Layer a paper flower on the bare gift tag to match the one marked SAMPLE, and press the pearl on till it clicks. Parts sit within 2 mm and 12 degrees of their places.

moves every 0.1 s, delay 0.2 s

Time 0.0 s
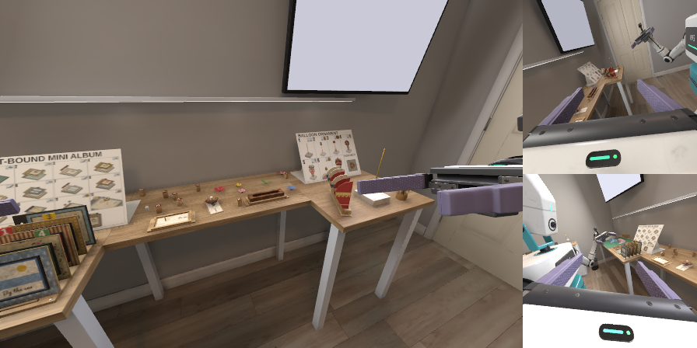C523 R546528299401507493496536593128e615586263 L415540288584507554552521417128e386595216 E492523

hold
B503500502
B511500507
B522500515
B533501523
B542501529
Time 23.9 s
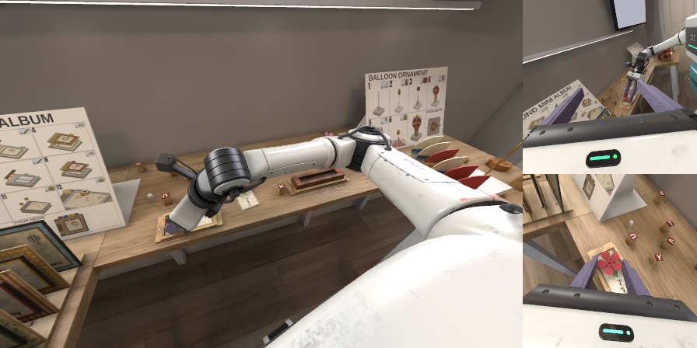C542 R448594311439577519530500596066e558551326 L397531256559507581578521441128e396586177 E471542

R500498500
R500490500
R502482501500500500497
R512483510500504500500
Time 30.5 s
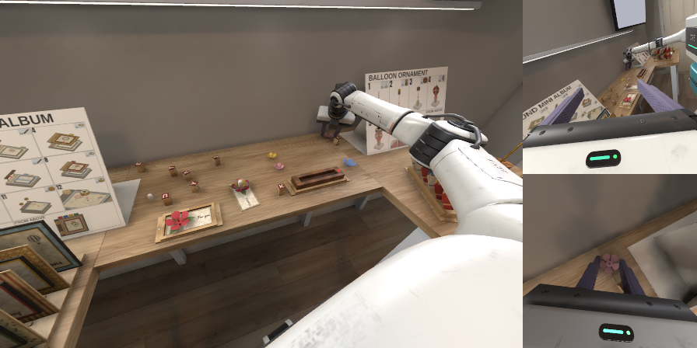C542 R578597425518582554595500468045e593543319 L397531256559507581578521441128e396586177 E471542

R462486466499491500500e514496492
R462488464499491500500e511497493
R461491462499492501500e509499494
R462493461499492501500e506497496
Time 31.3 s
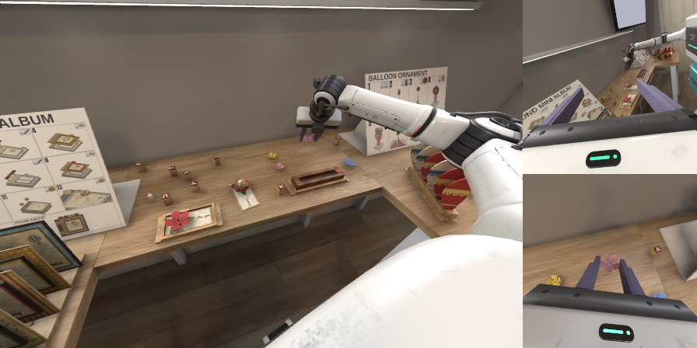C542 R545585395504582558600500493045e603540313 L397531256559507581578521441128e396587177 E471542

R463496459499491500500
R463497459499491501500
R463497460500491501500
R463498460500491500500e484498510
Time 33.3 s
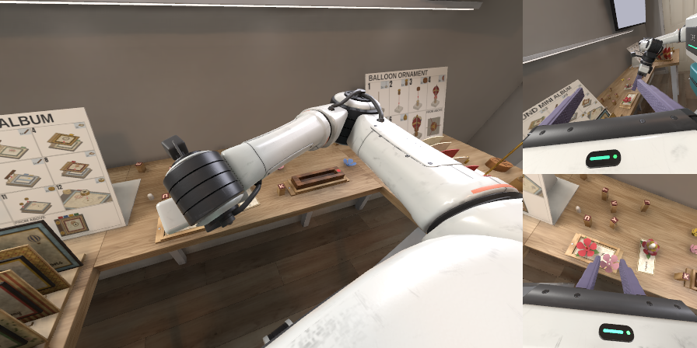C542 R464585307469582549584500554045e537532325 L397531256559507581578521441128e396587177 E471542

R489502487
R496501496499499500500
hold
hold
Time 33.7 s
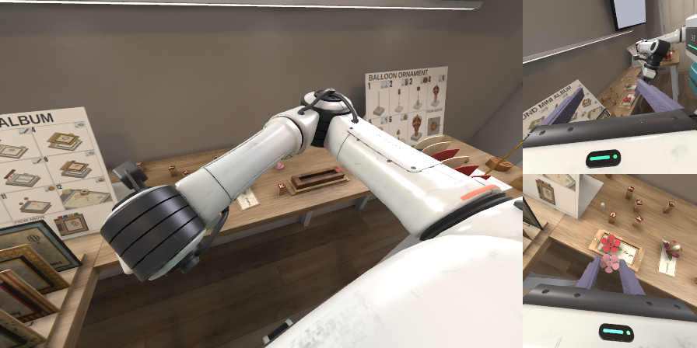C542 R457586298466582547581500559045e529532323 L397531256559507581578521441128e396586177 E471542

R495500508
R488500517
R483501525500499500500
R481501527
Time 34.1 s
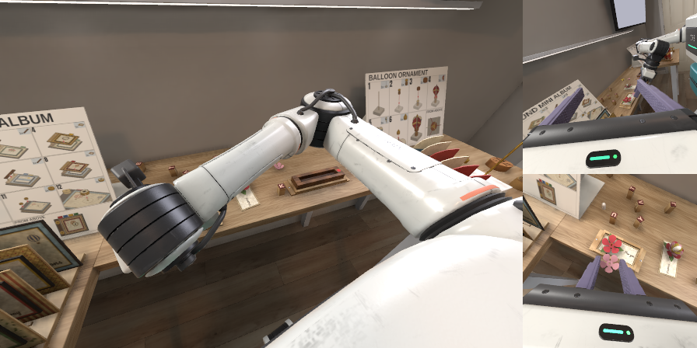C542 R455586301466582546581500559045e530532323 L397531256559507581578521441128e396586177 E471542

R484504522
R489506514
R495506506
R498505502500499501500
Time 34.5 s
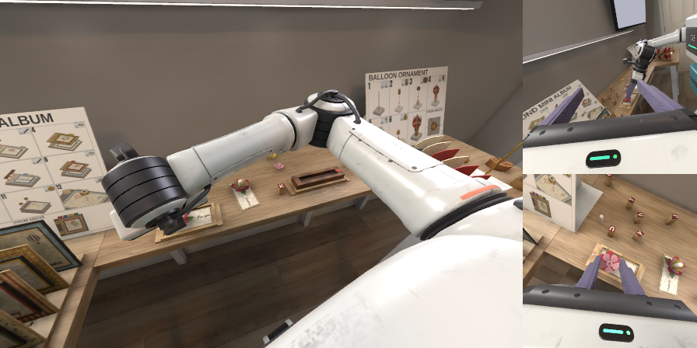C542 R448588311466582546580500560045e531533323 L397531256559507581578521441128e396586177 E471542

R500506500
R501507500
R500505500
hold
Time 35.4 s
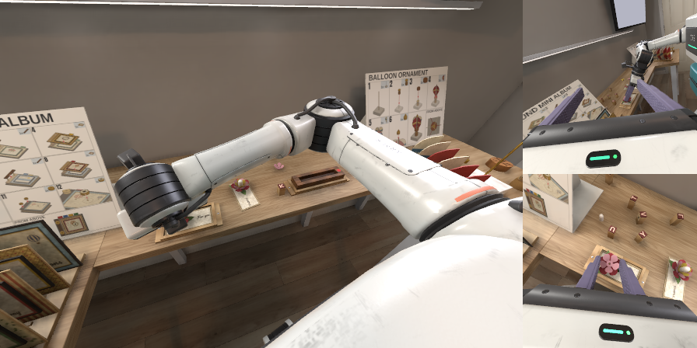C542 R447591312465582546580500560045e532535324 L397531256559507581578521441128e396586177 E471542

hold
hold
R500498500
R500490500
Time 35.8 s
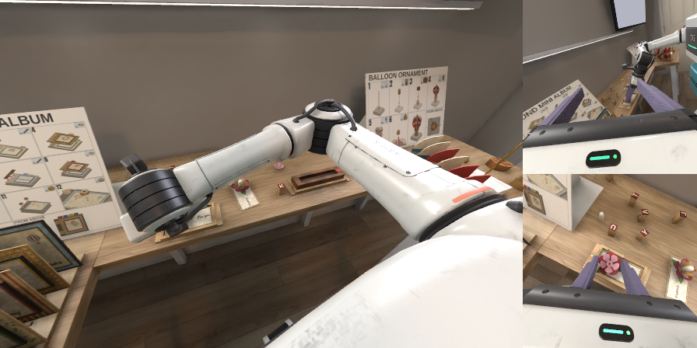C542 R447593311465582546580500560054e532536324 L397531256559507581578521441128e396586177 E471542

R502482501
R510482509
R520487518501499500500
R529490526501497501500
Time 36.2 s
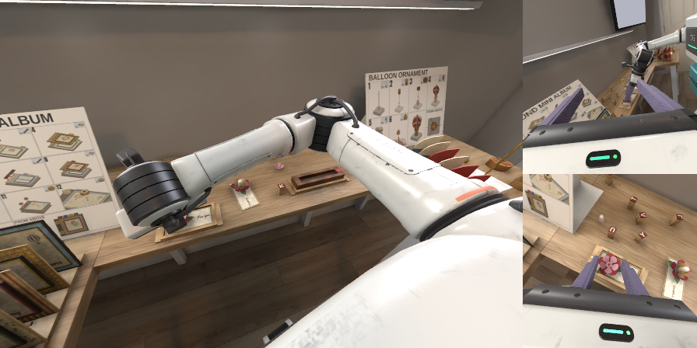C542 R448588312465582546580500560054e534533324 L397531256559507581578521441128e396586177 E471542

R534491531501497501500e554495509
R537494533501497501500e558497505
R538496533501497500500e556501500
R538498533500497500500e556501495
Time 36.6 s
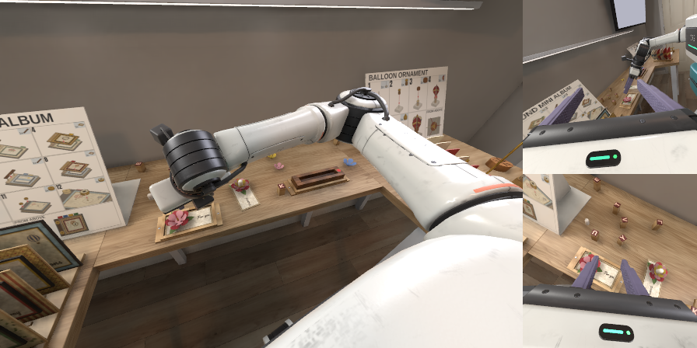C542 R461583324462581546577500563054e556532328 L397531256559507581578521441128e396586177 E471542

R538499533500497500500e556502491
R538499534501497501500e554504487
R538499534501498501500e550502483 Le503497500
R538502533501498501500
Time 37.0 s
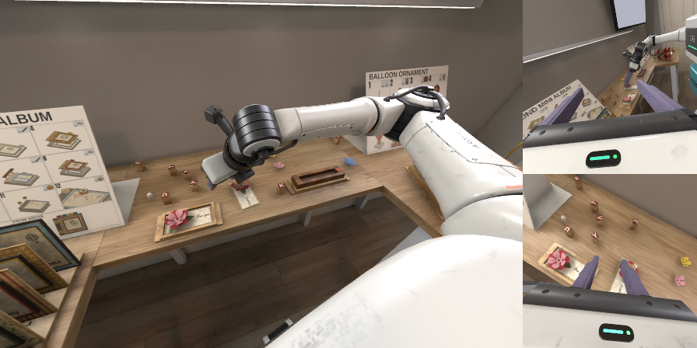C542 R478582338460580544574500567054e581533324 L397531256559507581578521441128e396586177 E471542

R537502533501497500500
R537502534501497500500
R538502534501497501500
R538503533501497501500
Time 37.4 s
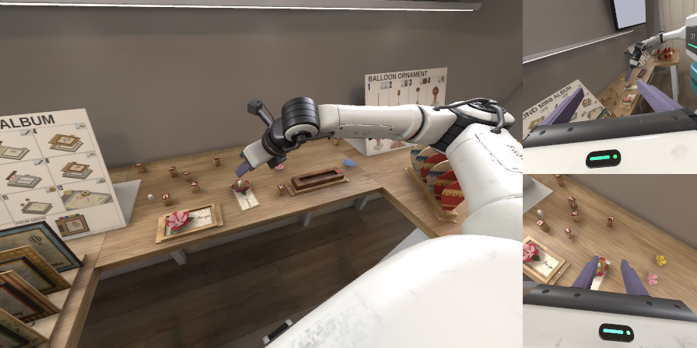C542 R494584353457579543571500570054e600535315 L397532256559507581578521441128e396587177 E471542

R538504533501497501500
R537504533501497501500
R535505532501497501500
R529505526
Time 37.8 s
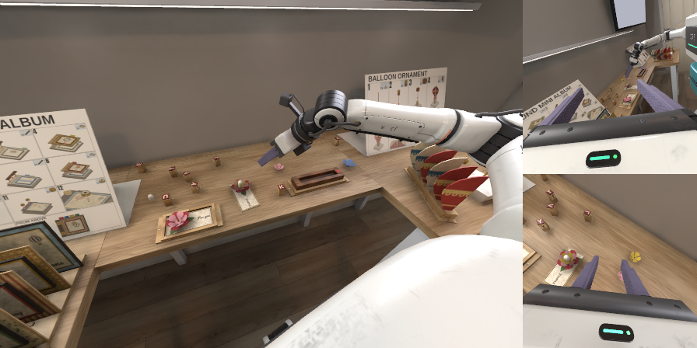C542 R511586368453578542568501573054e611536306 L397532256559507581578521441128e396587177 E471542

R521505518501499500500
R511503509
R503501503
hold
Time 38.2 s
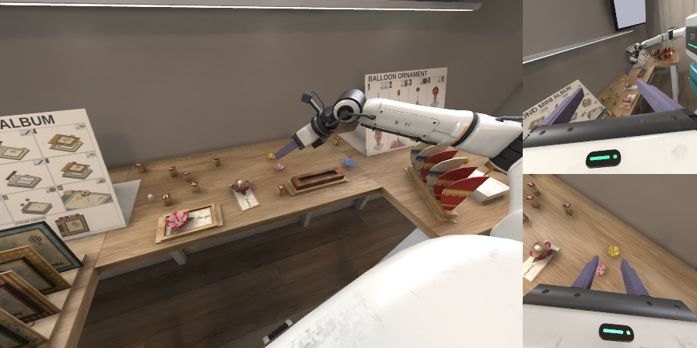C542 R522587378452577542566500575054e614536303 L397532256559507581578521441128e396587177 E471542

hold
R492501506
R484503513
R479508518
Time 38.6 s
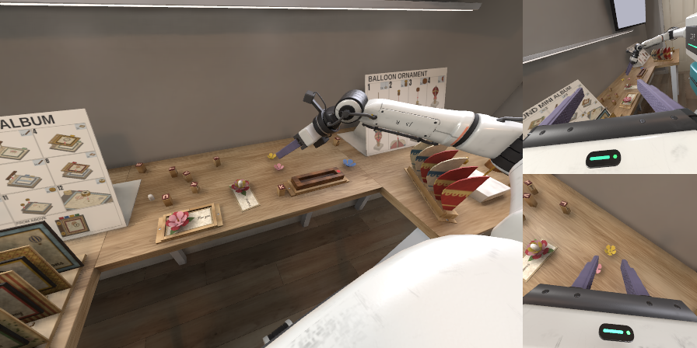C542 R521588379452577542566500575054e613536304 L397532256559507581578521441128e396587177 E471542

R478512519e478501520
R483514514
R491513508501500500497
R497515503
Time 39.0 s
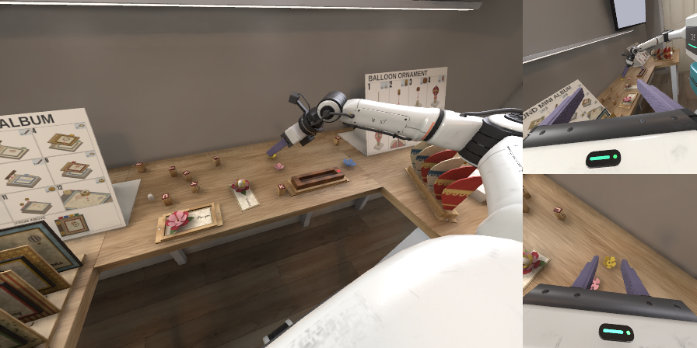C542 R513591386452577542566500575054e604536312 L397531256559507581578521441128e396586177 E471542

R500515501500500500500
R500510500
R500504500500500500497
hold
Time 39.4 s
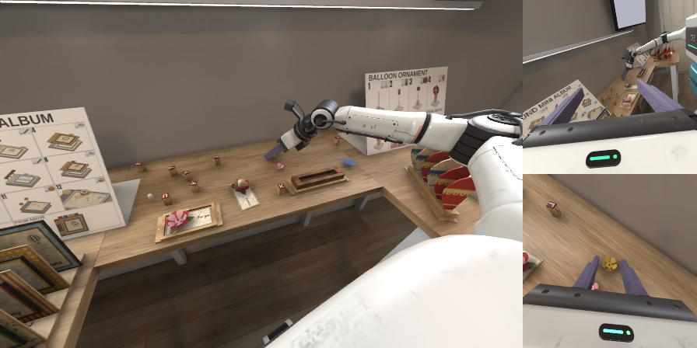C542 R512597387452577542566500575051e603538313 L397531256559507581578521441128e396586177 E471542

R500501500500500500497
R500500500
R500500500500500500497
hold
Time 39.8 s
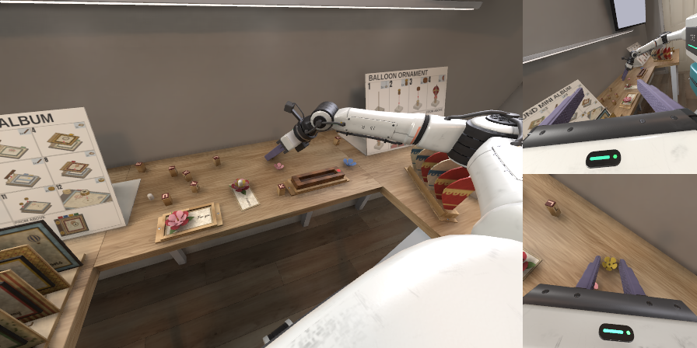C542 R512598387452577542566500575045e603538313 L397531256559507581578521441128e396586177 E471542

R500500500500500500497
hold
R500500500500500500497
hold
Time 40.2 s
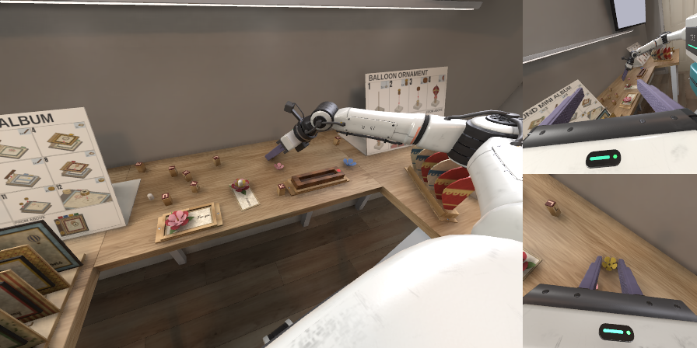C542 R512598387452577542566500575039e603538313 L397531256559507581578521441128e396586177 E471542

R500500500500500500497
hold
R500500500500500500497
hold
R500500500500500500497
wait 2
R496486493500498500500
R491472485500496500500
R484468474500494500500
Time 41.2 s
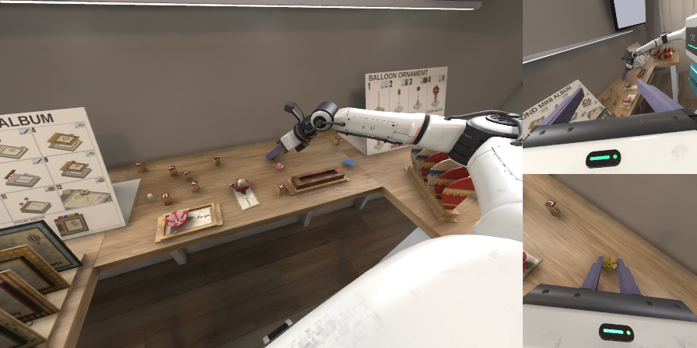C542 R512597387452577542565500576034e603538313 L397531256559507581578521441128e396586177 E471542

R478473463500494500500
R473480456500494500500
R471486454500494500500
R470491453499493500500
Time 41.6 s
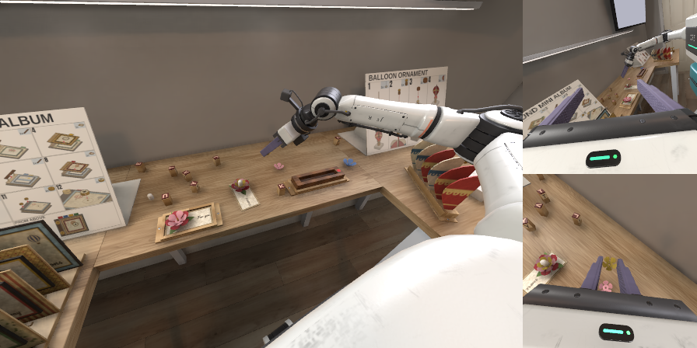C542 R504584374448577538559500581034e604535312 L397531256559507581578521441128e396586177 E471542

R471495452499493500500e491496507
R471498451500493500500e488495507
R470499451500493500500
R470501452499493500500
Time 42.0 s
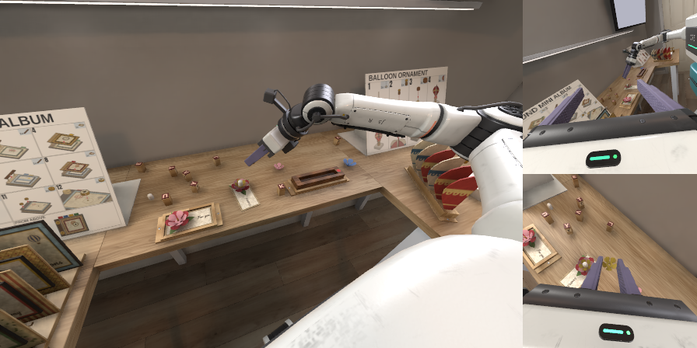C542 R491581353445577533551500586034e600534315 L397531256559507581578521441128e396587177 E471542

R470502452499494500500
R471505452500494500500
R471506452500493500500e468499514
R471507452499493500500e464499514
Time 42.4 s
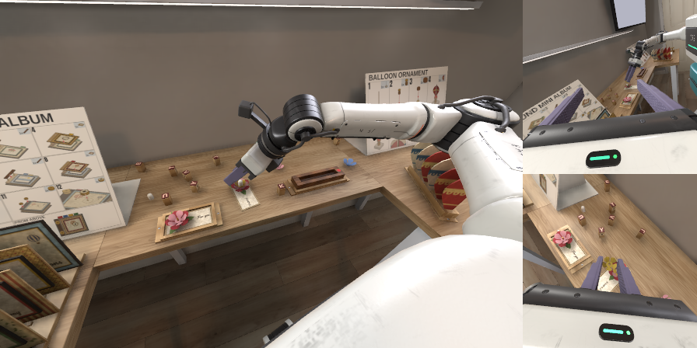C542 R478581332442577527543500590034e590534321 L397531256559507581578521441128e396586177 E471542

R472508454499493500500e461503513
R477509462500495500500e465505510
R484508473500496501500e474503506
R491504485e486502501
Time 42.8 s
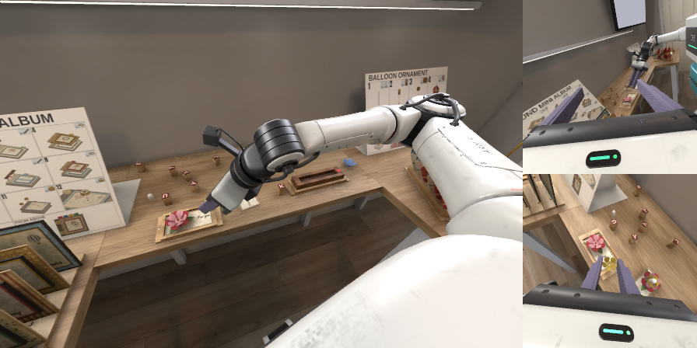C542 R465585311440577521533500594034e573535326 L397531256559507581578521441128e396587177 E471542

Re496502500
hold
hold
hold
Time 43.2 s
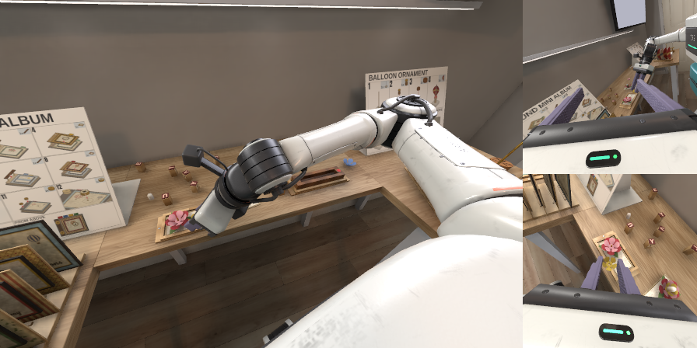C542 R462587306439577520531500595034e570536327 L397531256559507581578521441128e396587177 E471542

hold
R490500503
R480500507
R472501509
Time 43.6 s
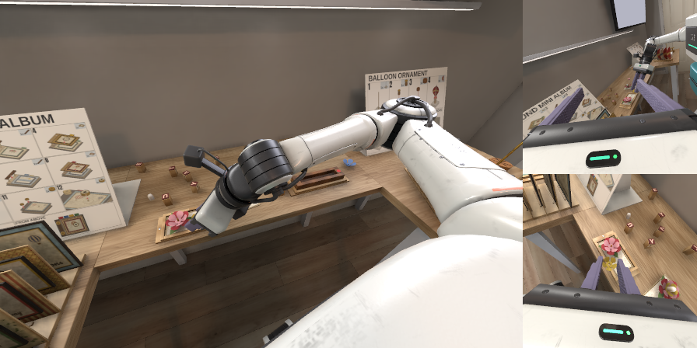C542 R460587307439577520531500595034e569536327 L397531256559507581578521441128e396587177 E471542

R469502510
R474504508
R483506506
R493506503
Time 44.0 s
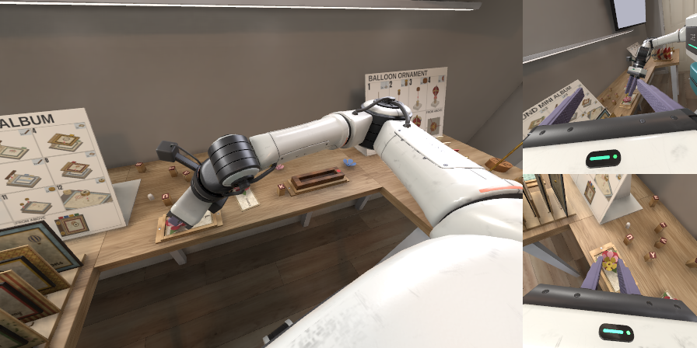C542 R449588311439577519531500595034e558537328 L397531256559507581578521441128e396587177 E471542

R498505501
R500506499
R500507500
R500505500
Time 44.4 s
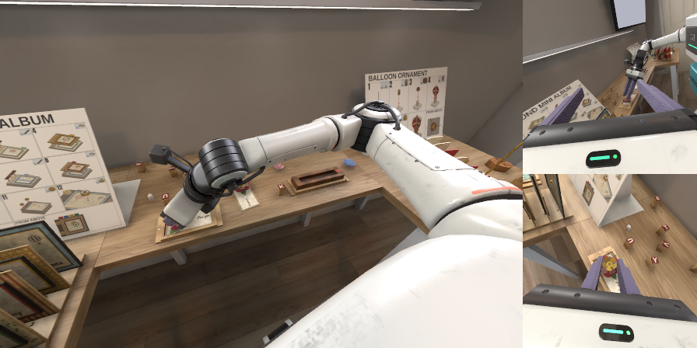C542 R447590311439577520531500595034e557539328 L397531256559507581578521441128e396587177 E471542

hold
hold
hold
R500502500
R500503500500500499510
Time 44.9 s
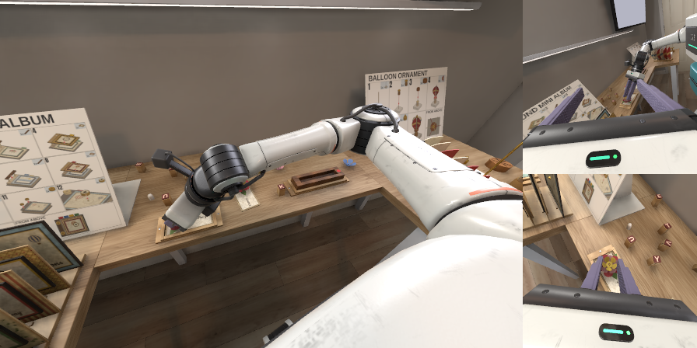C542 R447592311439577520531500595034e557540328 L397531256559507581578521441128e396587177 E471542

hold
R500501500
hold
R500499500
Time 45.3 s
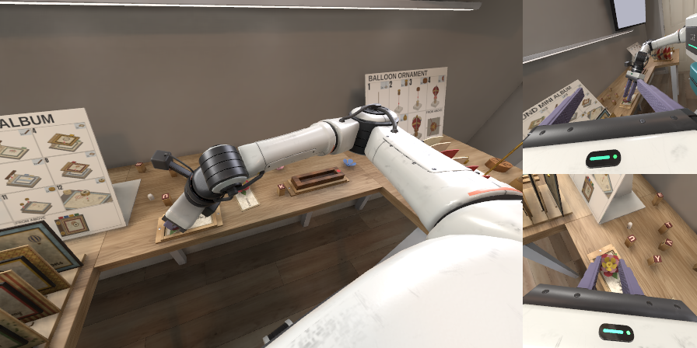C542 R447593311440577520531500595044e556540328 L397531256559507581578521441128e396587177 E471542

R500491500e501491501
R499481501500500501497
R495479505
R489482511500501500500
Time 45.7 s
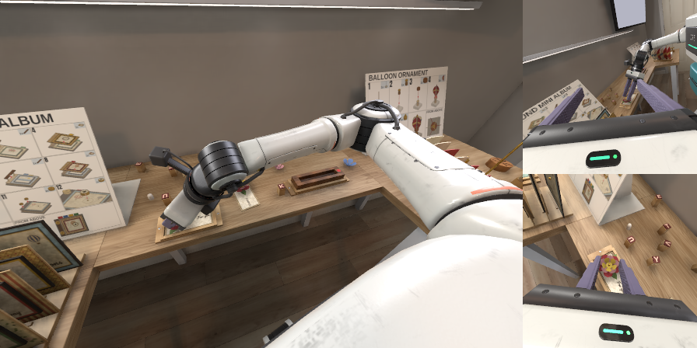C542 R446588311439577520531500595044e557536328 L397531256559507581578521441128e396586177 E471542

R481488520
R475494527501501501497
R472501529501501502497
R474507528501501502497
